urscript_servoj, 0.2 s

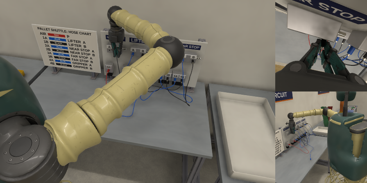R joints 99 10 83 79 -81 -86 43, 798 156 1059, 2 1 -100, 43 -90 0, 12. Torso joints 688. Base. Camera 3 -553 1665, 63 43 -65, 59 -81 3
servoj([1.7295, 0.1781, 1.4518, 1.3831, -1.4124, -1.4975, 0.7453])
rq_move(227)
set_torso([0.688])
set_base([0.000, 0.000, 0.0000])

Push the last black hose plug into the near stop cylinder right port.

servoj([1.7288, 0.1809, 1.4509, 1.3877, -1.4130, -1.4959, 0.7469])
rq_move(190)
